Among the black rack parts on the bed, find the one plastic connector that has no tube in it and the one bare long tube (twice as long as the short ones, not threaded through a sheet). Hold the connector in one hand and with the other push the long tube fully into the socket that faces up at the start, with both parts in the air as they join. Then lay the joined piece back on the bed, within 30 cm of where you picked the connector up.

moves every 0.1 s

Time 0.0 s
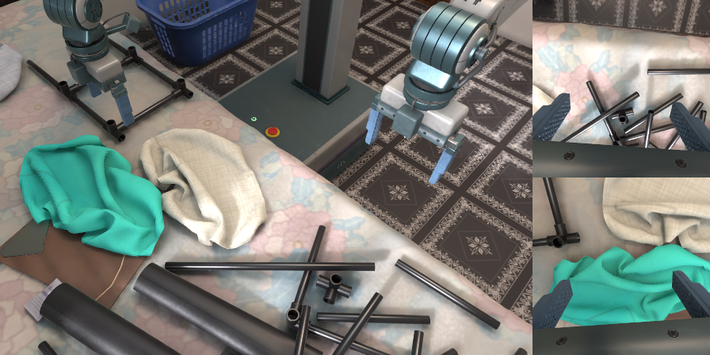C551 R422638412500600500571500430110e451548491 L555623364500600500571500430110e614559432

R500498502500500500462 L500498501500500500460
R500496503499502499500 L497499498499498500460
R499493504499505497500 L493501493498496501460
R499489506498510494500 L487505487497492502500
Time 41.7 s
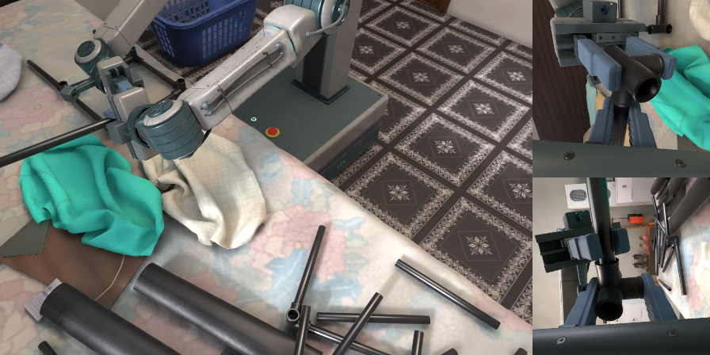C551 R443630395559500420497600498043e454594512 L429628393433546558525588459014e523591431

L502500503491500493500
L502500503491500493500
L502500503491500492500
L502500502490500492500
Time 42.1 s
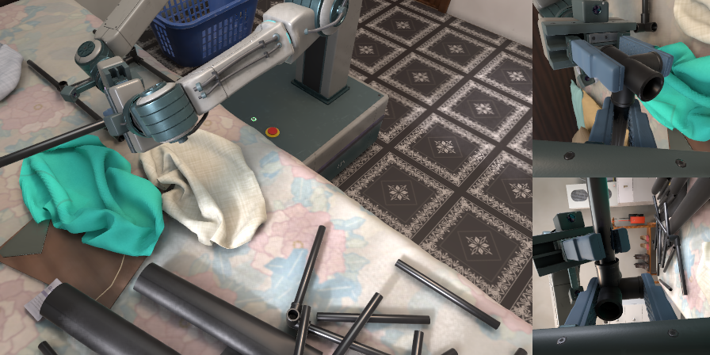C551 R443630396559500420498600498043e454594512 L429628393436557552531581450014e523593433

L503500502490500492500
L503500502490500492500
L503500502490500492500
L503501502490500492500
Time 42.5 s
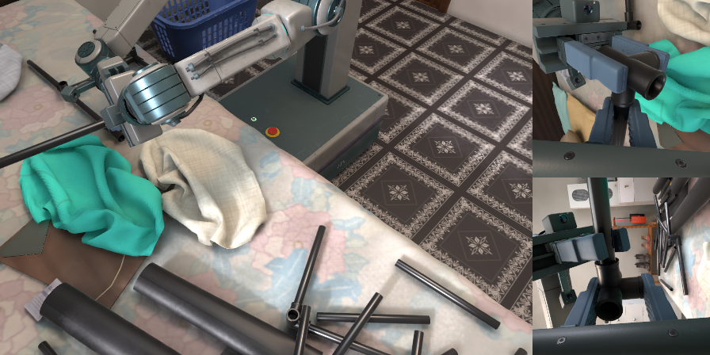C551 R443629396559499420498600497043e454594512 L429629393441567545538572442014e523594436

L503501502489500492500
L503501502489500492500
L503500502489500492500
L503500502489500491500
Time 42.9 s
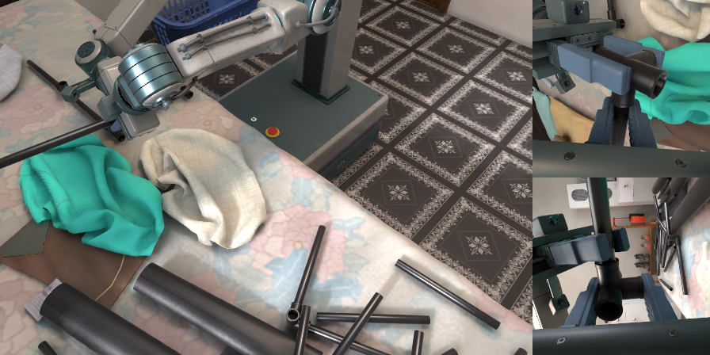C551 R443630396560499420498600498043e454594512 L430629393447576536544562434015e521595439

L503500502490500491500
L503500501490499492500
L503500501490499492500
L503500501490499492500
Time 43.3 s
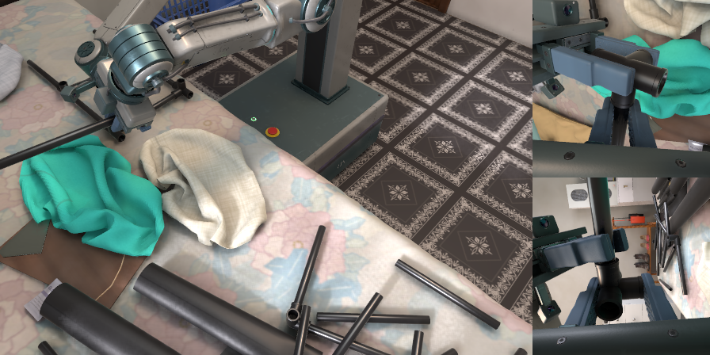C551 R443630396560500420498600498043e454594512 L430629392453584526549550428014e519596442

L503500502490500492500
L503500502490500492500
L503500502490500492500
L503500501489499491500
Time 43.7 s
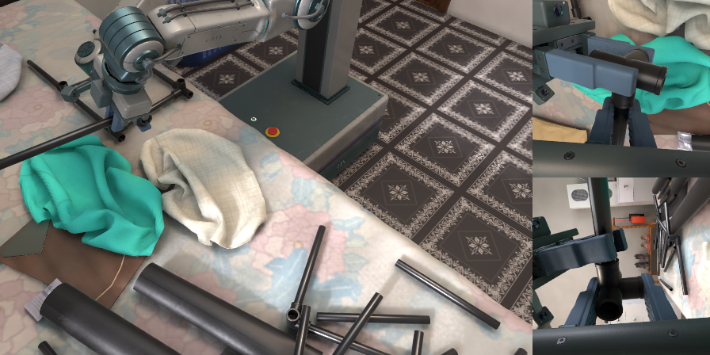C551 R443629396560499420498600498043e454594512 L430630392460590516553537424014e516596445

L503500501489499491500
L503500501489499491500
L503500501490499492500
L503500501490500492500
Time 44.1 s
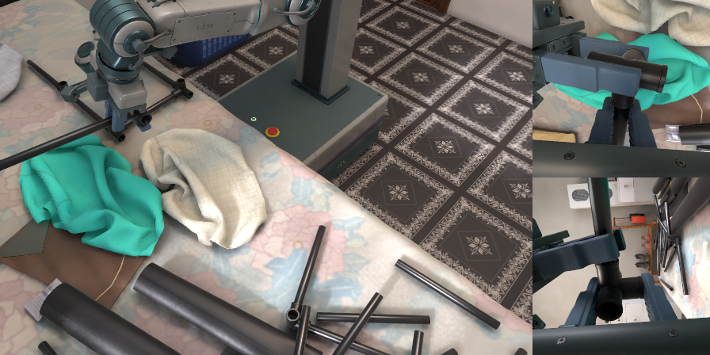C551 R443629396560499420498600498043e453594512 L430630392467594507556525421014e513597450

L503500501490500492500
hold
hold
L503499502498499498500
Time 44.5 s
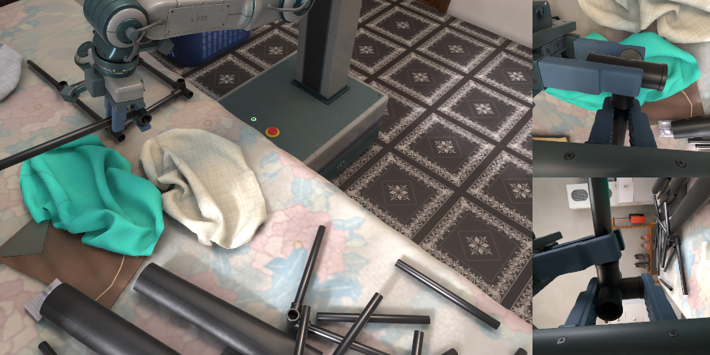C551 R443630396560500420498600498043e453594512 L431630392473596499557515419014e510597453

hold
hold
L502499502500500499500
L501499502502500500500
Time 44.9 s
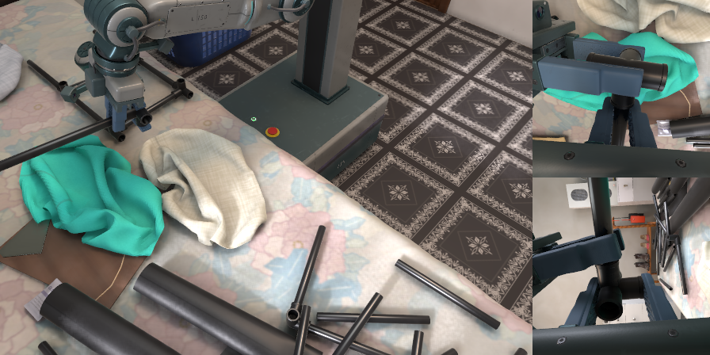C551 R443630396560500420498600498043e454594512 L431630392473596498557514419014e510597453

L499498501506501503500
L497498500508501505500
L496498499509500506500
L497498499507500505500
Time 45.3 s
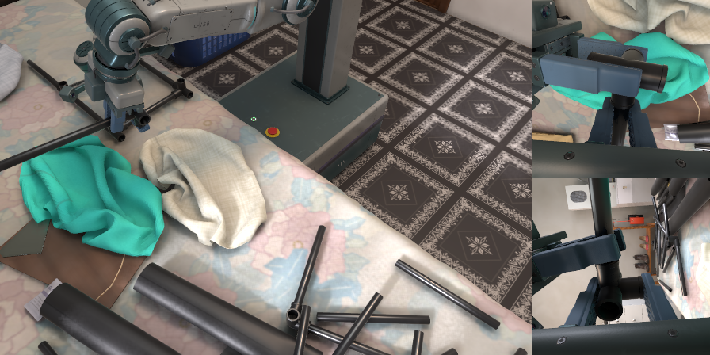C551 R442630395559500419498600499043e453594511 L430630391468595506556524421014e512596450

hold
L499498500502500502500
hold
hold
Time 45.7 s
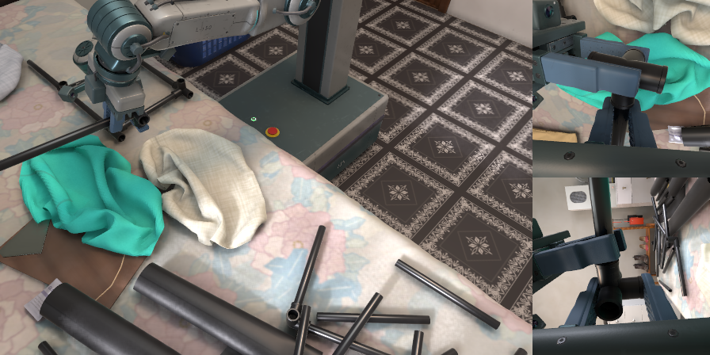C551 R442629395559501419498600499043e453594511 L430630391466594509555527421014e512596448

hold
R502498502499500501533
hold
hold
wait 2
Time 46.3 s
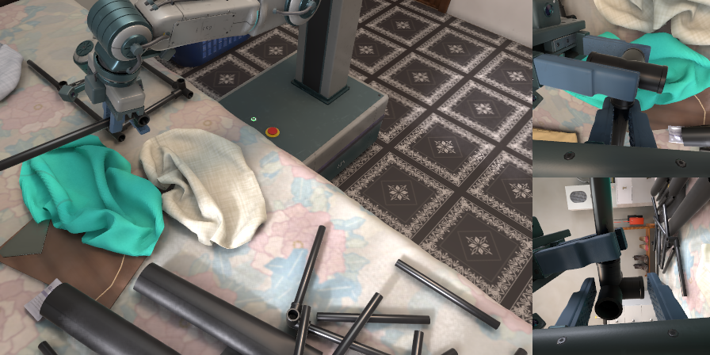C551 R443629395559501419497600499056e453594511 L430630391466594509555527421014e512596448

hold
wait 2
R499498503 L501498499
R493498512 L508498491
R484498524 L518499480500501500500
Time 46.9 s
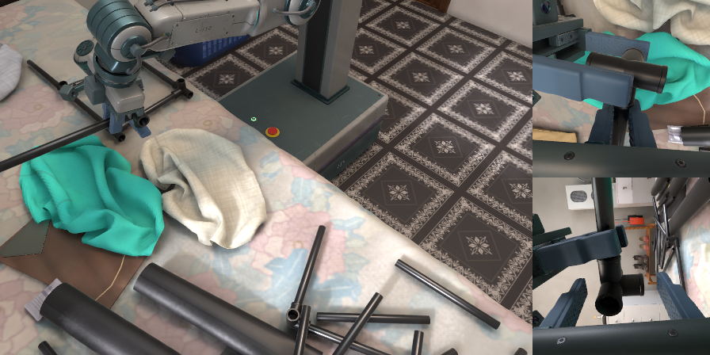C551 R442629396559500419497600498076e454595512 L430630390466594509555527421014e513595447

R475499537 L533502471500505500500
R470499545 L546506467500509499500
R471498543 L557511472500515499500
R477498535 L562514480500519499500
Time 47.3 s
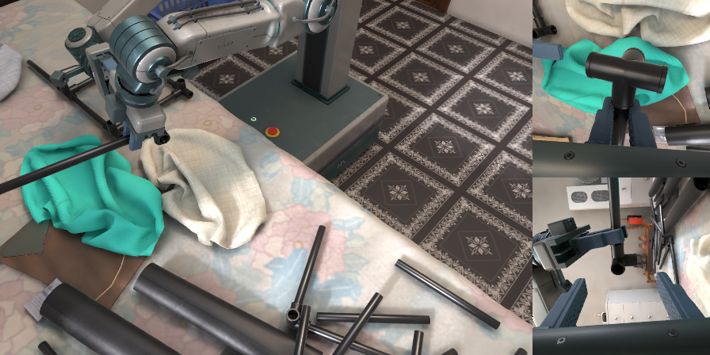C551 R433629408559501419496600498076e453601522 L442632381468594512549527417014e521596439

R486498522 L565516487499522498500
R493498511 L565517491499523498500
L565518492500524498500
L565518492500524498500
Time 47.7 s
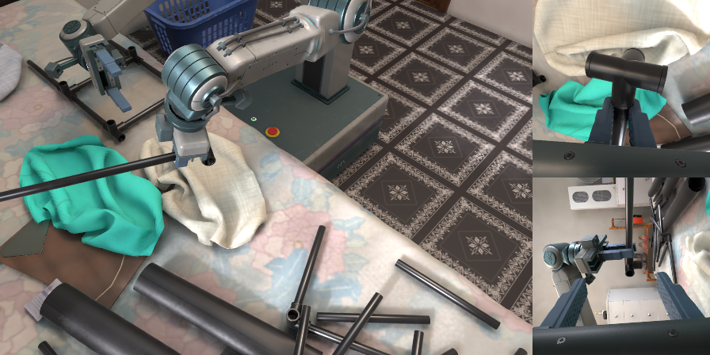C551 R430629414559500419497600498076e452603526 L463638377474595519526526407014e536599435

L565518492500524498500
L565518492500524498500
L565518493500524498500
L565518492500524498500
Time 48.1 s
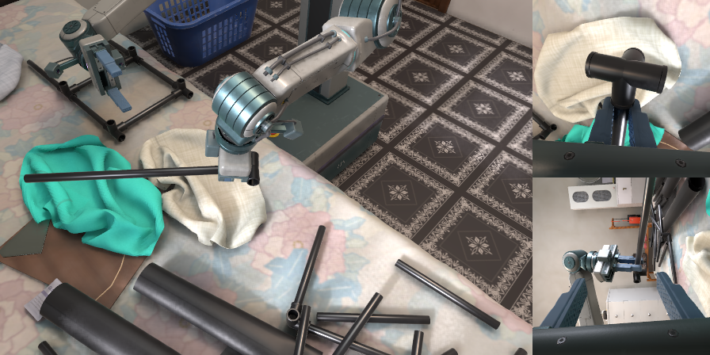C551 R430629413559500419497600498076e451603526 L482644374481595525504526403014e550600431

L565517492500524498500
L564517491500524498500
L565517492499524498500
L565518492499524498500
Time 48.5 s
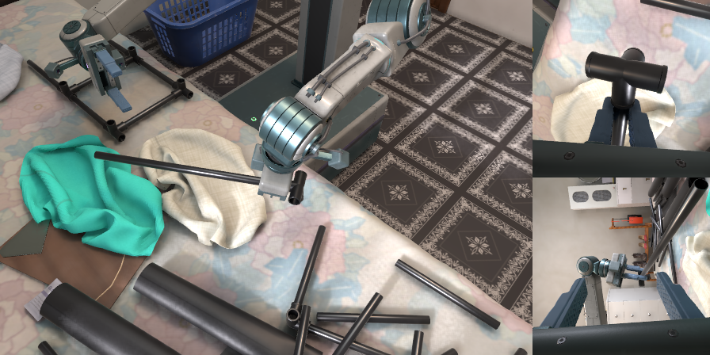C551 R430629413559500419497600498076e451603526 L505651371492595529475526407014e562599429

L565518491499524498500
L565517491500524498500
L564517490500524498500
L564518491500523498500
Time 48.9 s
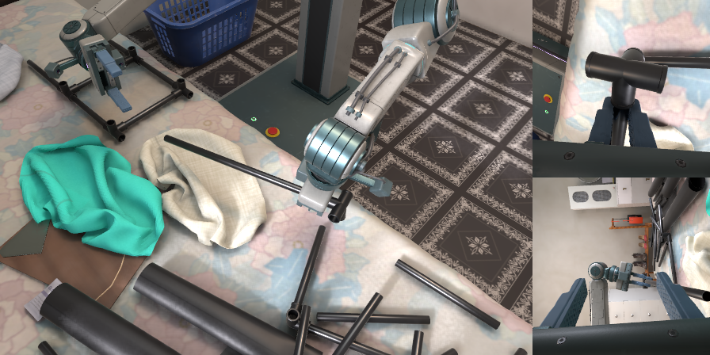C551 R430629413559500419497600498076e451603526 L527657368502596530451526417014e574597428

L561520491500522498500
L556523492500520498500
L541528494499515498500
L526533497499510499500
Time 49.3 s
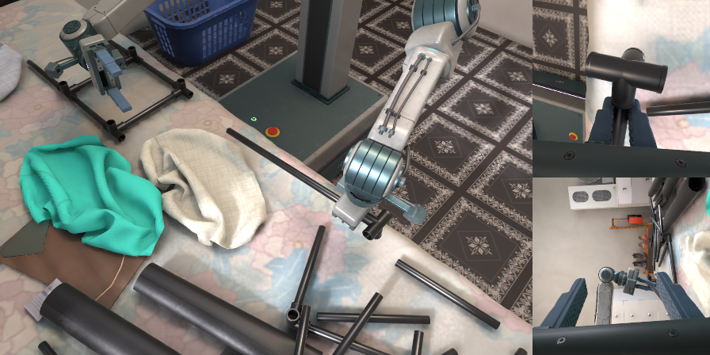C551 R430629413559501419497600498076e451603526 L545665365510595528433528431014e581596428

L512534499
L505531501500502500500
L501526501
L500520501
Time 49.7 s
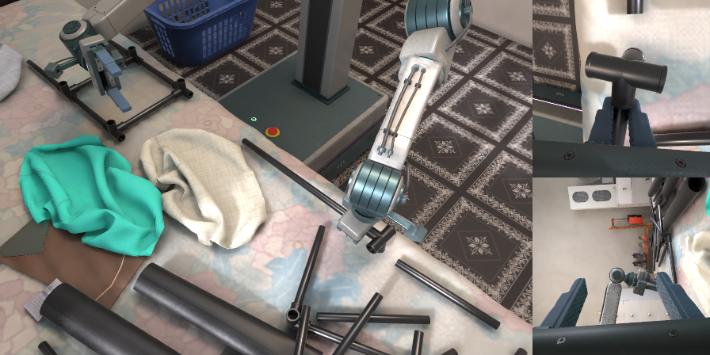C551 R430629413559501419497600498076e451603526 L548675365512595528431528434014e578597429

L500512500
L500506501
hold
hold
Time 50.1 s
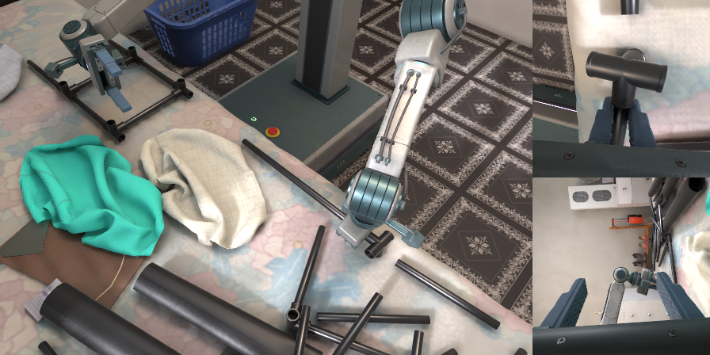C551 R430629413559500419497600498076e451603526 L548679364512595528430528434014e575597428

hold
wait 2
R499499500
hold
hold
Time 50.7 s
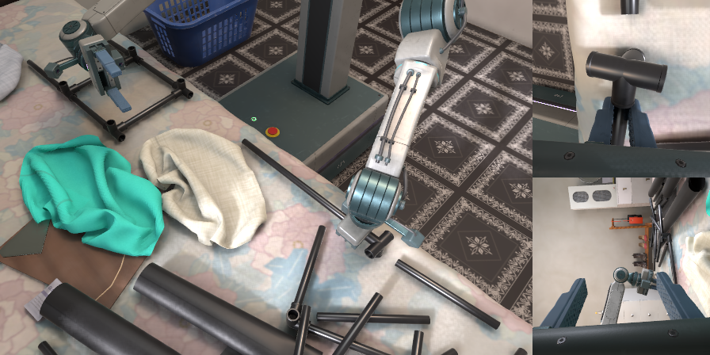C551 R429629413559500419497600498076e451603526 L548679364512595528430528434014e575597428

hold
hold
R500499501 L500500501499500500521
hold
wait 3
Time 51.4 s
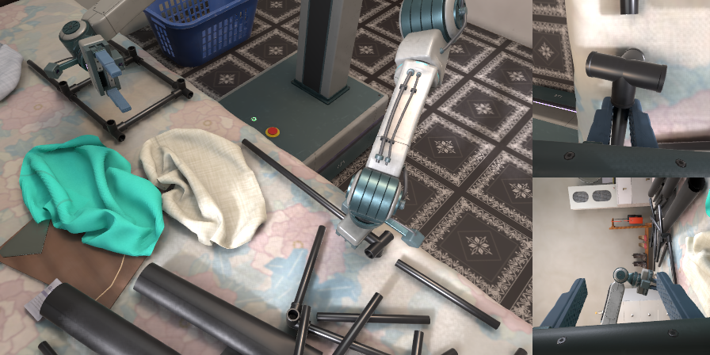C551 R429629413559500419497600498076e451603526 L548679364512595527430527434027e576597428

hold
hold
hold
L500493500
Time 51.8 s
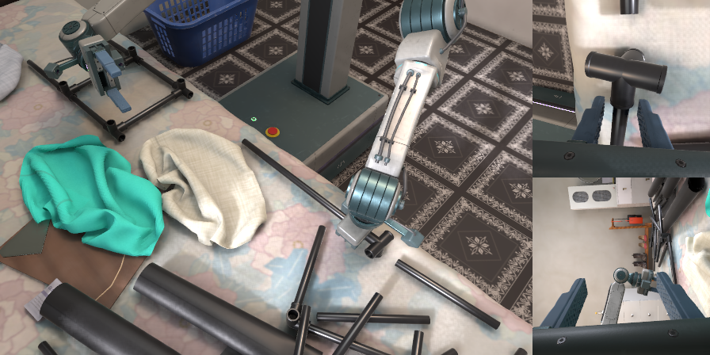C551 R429629413559500419497600498076e451603526 L548680365512596527430527434035e576597428

L498485497
L498474495
L497466494
L497460495
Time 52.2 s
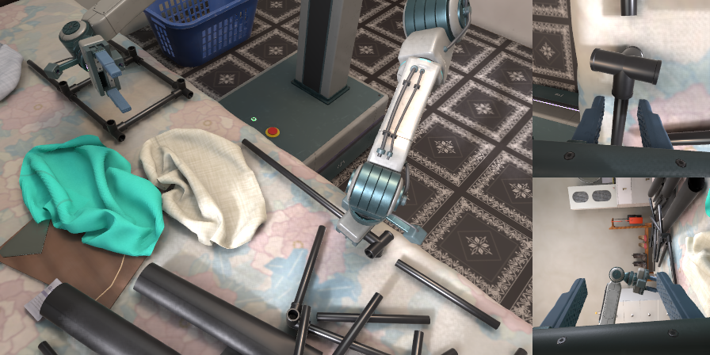C551 R429629413559500419497600498076e451603526 L547674363512596527430527434035e578596428

L498457496
L498459497
L499465498
L500475499
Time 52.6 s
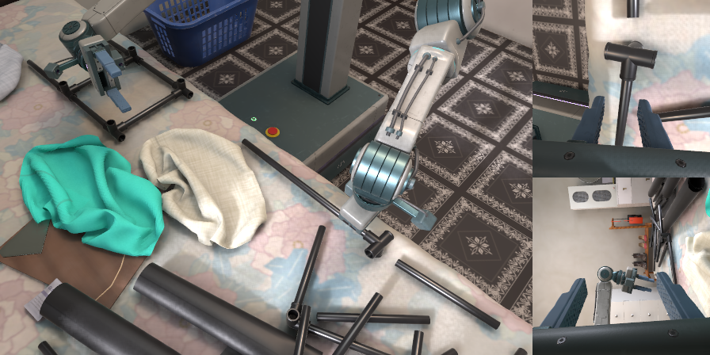C551 R429629413559500419497600498076e451603526 L547662362512596527430527434035e582594426

L500486501
hold
L500497501
hold
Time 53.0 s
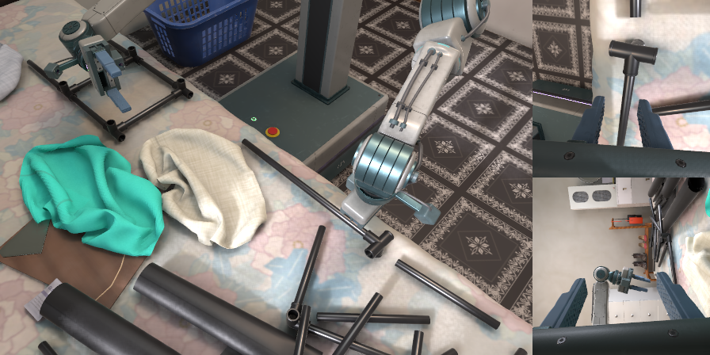C551 R429629413559500419497600498076e451603526 L547658362512596527430527434035e583593426

hold
hold
hold
hold
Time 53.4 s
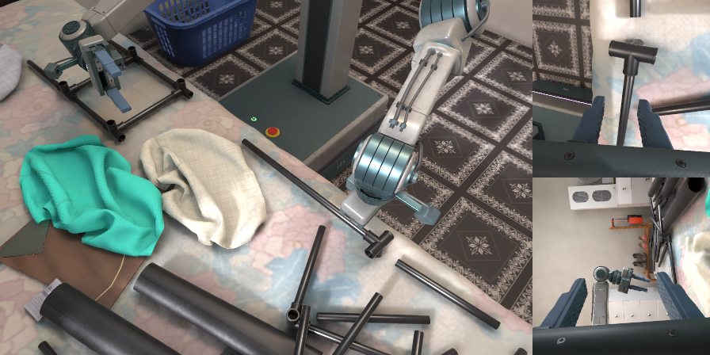C551 R429629413559500419497600498076e451603526 L547658361512596527430527434035e583593426

hold
hold
hold
hold
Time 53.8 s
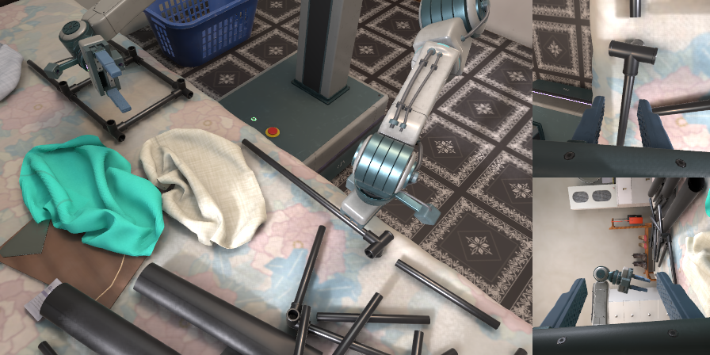C551 R429629413559500419497600498076e451603526 L547658361512596527430527434035e583593426

done
